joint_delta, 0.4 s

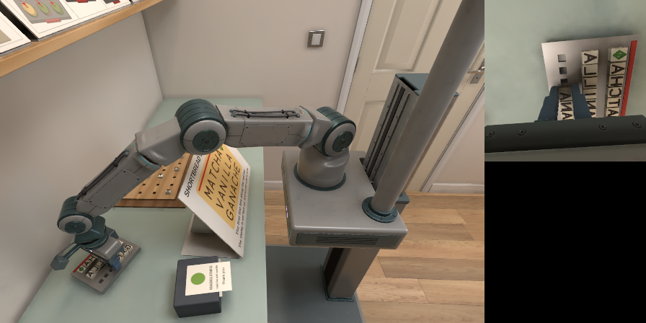R joints -27 68 -7 58 7 55 132, 676 271 33, 0 -1 -100, 93 -36 0, 19. Torso joints 615. Base. Camera 265 620 710, 6 -77 -64, -100 -5 -3

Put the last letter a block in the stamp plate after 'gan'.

R500502500499500500500515 B500500500
